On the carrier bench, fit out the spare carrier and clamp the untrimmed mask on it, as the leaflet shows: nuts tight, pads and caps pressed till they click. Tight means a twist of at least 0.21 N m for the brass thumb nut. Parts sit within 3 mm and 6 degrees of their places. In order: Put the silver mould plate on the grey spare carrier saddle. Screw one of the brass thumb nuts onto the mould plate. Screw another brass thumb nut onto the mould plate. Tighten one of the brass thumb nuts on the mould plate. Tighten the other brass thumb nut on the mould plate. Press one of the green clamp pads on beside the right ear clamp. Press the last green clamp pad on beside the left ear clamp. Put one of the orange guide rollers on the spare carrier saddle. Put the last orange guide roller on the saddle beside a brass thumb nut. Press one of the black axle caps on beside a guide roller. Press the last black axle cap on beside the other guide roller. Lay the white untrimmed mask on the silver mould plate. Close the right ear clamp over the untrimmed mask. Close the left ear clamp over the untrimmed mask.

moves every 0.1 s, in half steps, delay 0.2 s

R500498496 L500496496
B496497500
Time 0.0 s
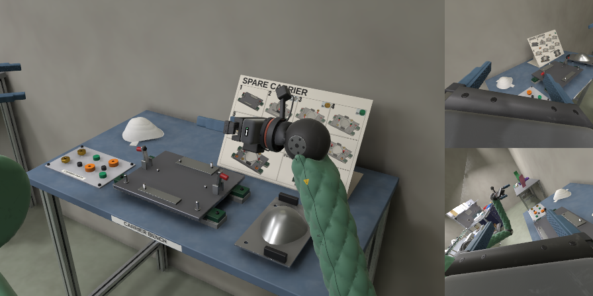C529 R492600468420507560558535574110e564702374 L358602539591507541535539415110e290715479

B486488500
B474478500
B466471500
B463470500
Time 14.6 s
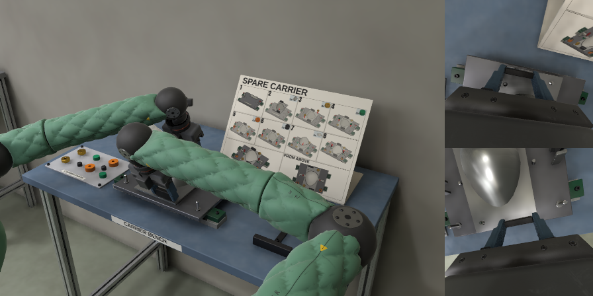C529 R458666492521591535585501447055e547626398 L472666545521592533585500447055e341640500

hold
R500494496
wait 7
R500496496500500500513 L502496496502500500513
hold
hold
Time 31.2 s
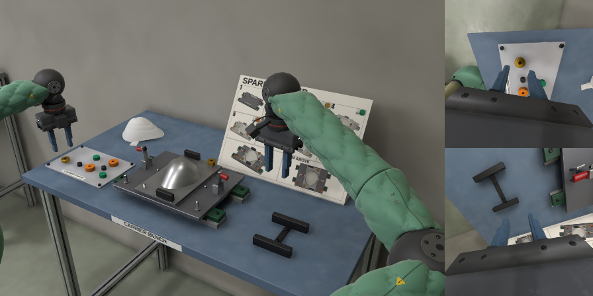C529 R530646486501600499425501566039e571615368 L367669560500600500574500568039e277633473

L500502498
hold
hold
L504502500
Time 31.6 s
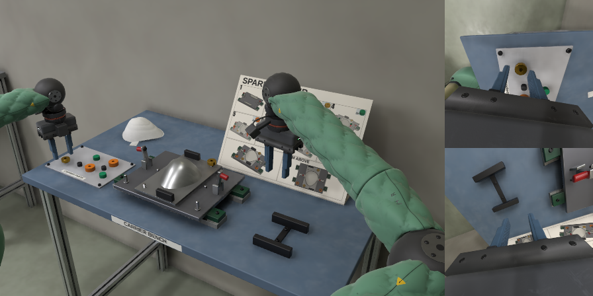C529 R530646486500600499425501566039e571615369 L366674560500600500574500568039e276634472

L506510503
L504518500
L502518498
L500514498
L500508498
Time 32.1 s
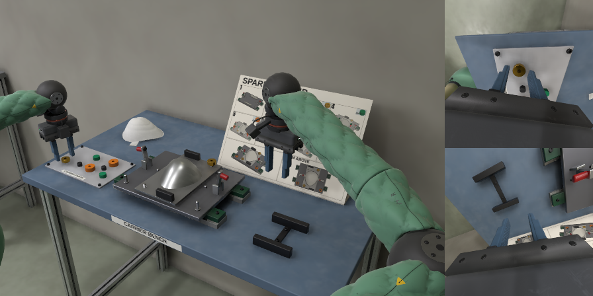C529 R530646486500600499425501566039e571615369 L367676561500600500574500568039e276634473

L500502496
L500498496
hold
L500496498502500500479
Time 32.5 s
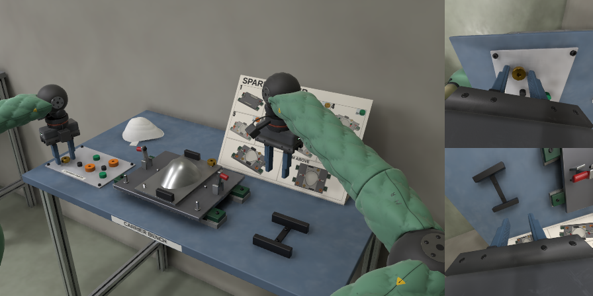C529 R530646486500600499425501566039e571615368 L367679561500600500574500568039e276635472

hold
hold
hold
hold
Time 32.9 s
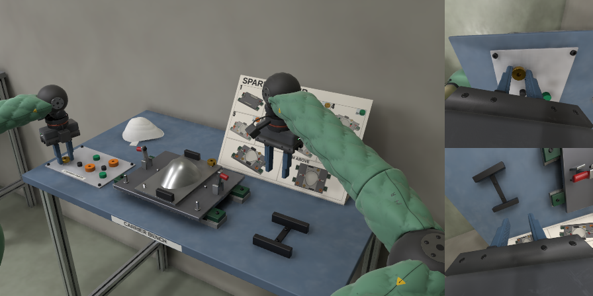C529 R530646486500600499425501566039e571615368 L367679561500600501574499568027e276635472

hold
R500486498502498500500 L502478496500498500500
R496476501502496500500 L507460491500496500500
R487472510500490500500 L525448477500494500500
R475478523500486500500 L547446461500492500500
R463494538500486500500 L567458448500492502500
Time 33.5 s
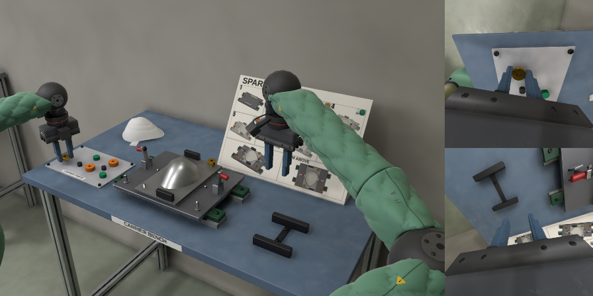C529 R530643487500600500423500564039e570614370 L368675560500600501572499569027e277634473

R456508547500486500500 L582470438500492502500e535488524
R449518552500486500500 L587478434498490500500e539488527
R449518554500484500500 L587476432498490498500e541488527
R449516552502484500500 L585478432500490500500
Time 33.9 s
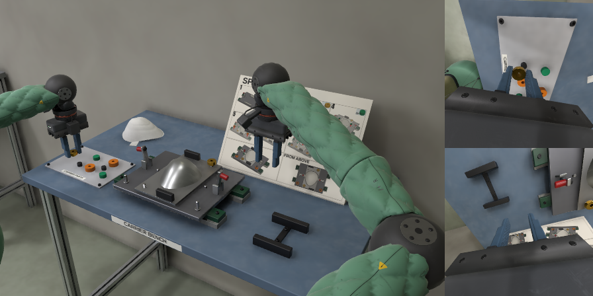C529 R522643495500600500417500556039e563614380 L383668549499600501568500573027e282632476

R449518552502486500500 L585478432500492500500
R449518552502486500500 L587478432500492500500
R449520554500486500500 L587478432500490500500
R449520552500484500500 L585480432498490500500
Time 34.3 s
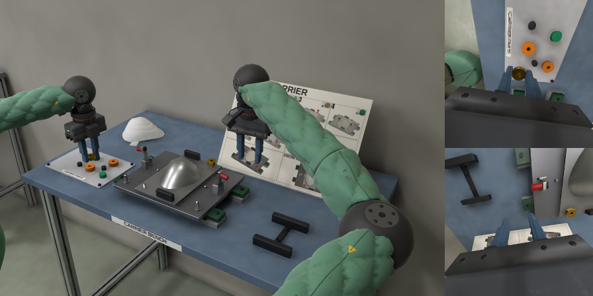C529 R511647507500600500412500547039e553616391 L400664536500600501563500578027e290629481

R449518552502484500500 L585480432498492500500e561488532
R447518552502484500500 L587480430500492498500e569486533
R451516550502486500500 L585478434500490498500e569484531
R449516550502486498500 L587480432500490500500
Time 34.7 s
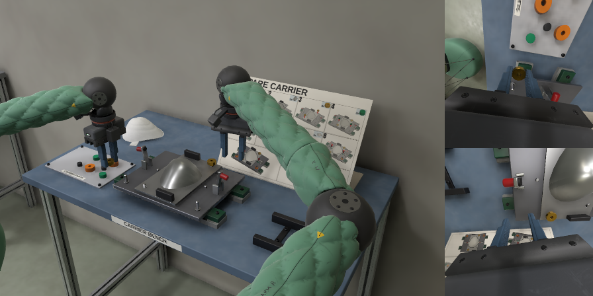C529 R501652519500600499407500536039e541617402 L418660523499600500558500582027e301627487

R454518549502486498500 L585482434500490500500
R463520540502488500500 L576496441500492500500
R473522527500492500500 L560512451500494500500
R484520512 L538524468
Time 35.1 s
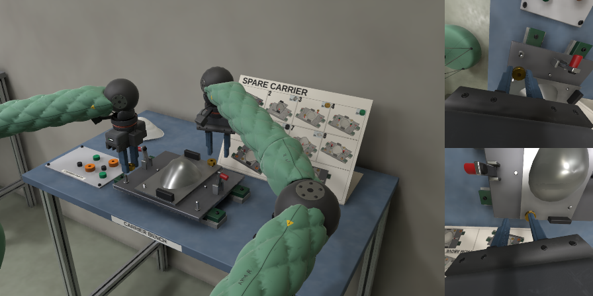C529 R492656528500600500404500528039e532618409 L434658511499600501552500585027e311624492

R492516503 L516526484
R500508498502500500500 L503518494
hold
hold
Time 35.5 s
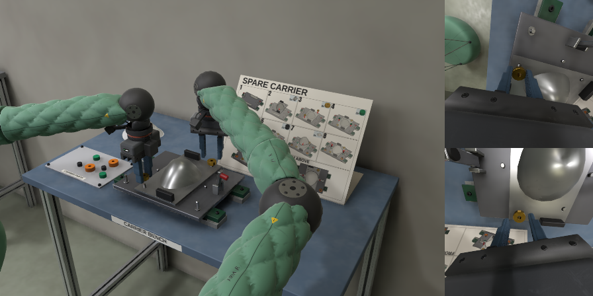C529 R488661533500600499403500524039e526621412 L442663504499600500550500587027e318625494

hold
hold
R500504498 L498498500
R500508498 L498502500
R500512496 L498504500
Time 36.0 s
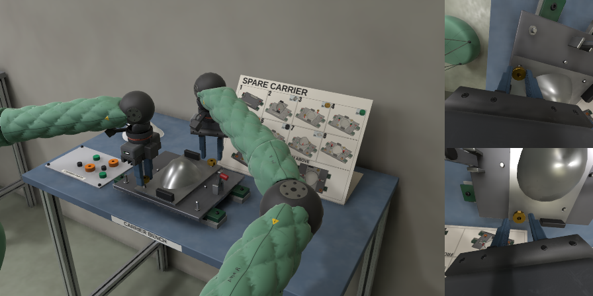C529 R488661533500600500403500524039e527621412 L442663504499600500550500587027e318625494

R500510496 L500504498
R500510496 L500504496
R500508498 L500506496
R500508498 L500506498
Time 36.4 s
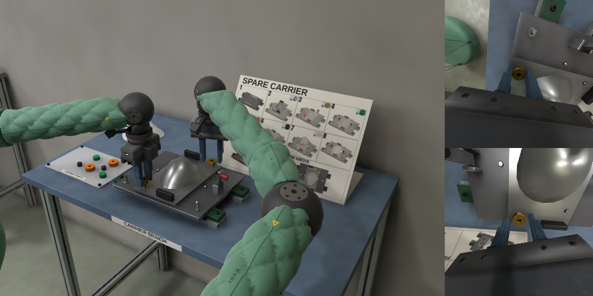C529 R488664533500600500403500524039e527623412 L442665505499600500550500587027e318626494

R500504496 L500506498
R500500496
L500500496
hold
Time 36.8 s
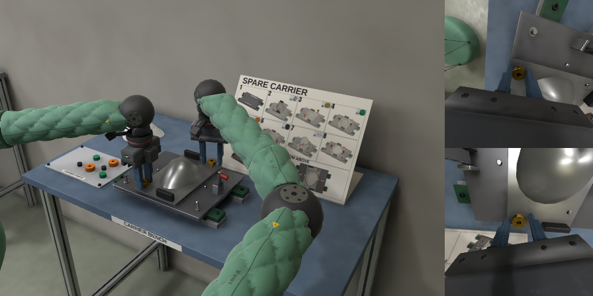C529 R488666533500600500403500524039e527623412 L442666505499600500550500587027e318627494

hold
R500498496500500500481
hold
hold
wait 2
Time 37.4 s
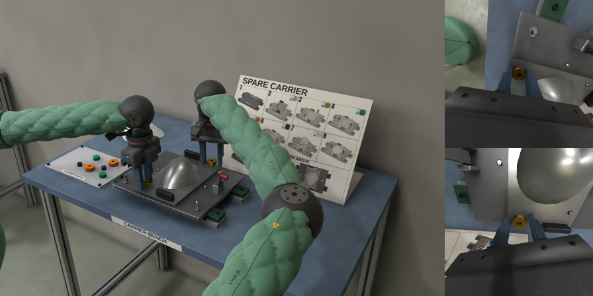C529 R488666533500600500403500524032e527624412 L442666505499600500550500587027e318627494

hold
R500496498500522500500 L500500496500522500500e506504503
R500496498500564500490 L500500496500564500500
R500496498500596500500 L500500496498598500500
R500496498502606500500 L500500496498610500500e508512503
